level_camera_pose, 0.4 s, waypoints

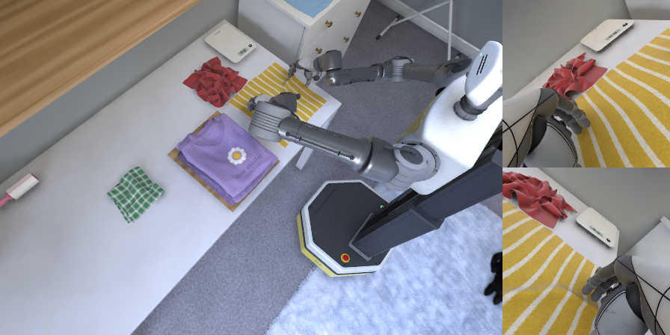R 332 1202 1003, -1 100 0, -74 -1 67, 76, tips 11 5 134, 25 97 136, 7 97 135, -11 97 131. L 154 1201 806, 0 100 1, 72 0 -69, 76, tips 11 -5 133, 25 -97 136, 6 -96 136, -12 -97 132. Base. Camera 1250, 8 91 40, 100 -9 0
R583801501499600500426499567076t500500500i500500500m500500500r500500500 L538800451500600501572500431076t500500500i500500500m500500500r500500500 B500500500

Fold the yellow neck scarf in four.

R583809499499600500426499567076 L540808451500600500572500431076i501499500
